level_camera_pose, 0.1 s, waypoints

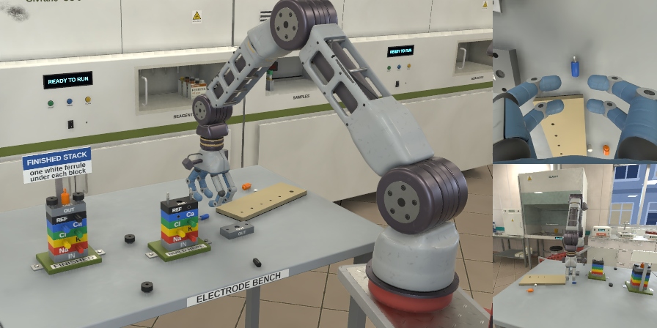R -70 657 1616, 0 100 0, -72 0 70, 32, tips 19 -24 130, 18 24 130, -18 24 130, -18 -23 130. Base. Camera 699, 1 32 95, 100 -3 0
R482664654500600500428500570032t500500500i500500500m500500500r500500500 B500500500

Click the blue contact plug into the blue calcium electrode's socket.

R483669655500600500428499569032r500501500
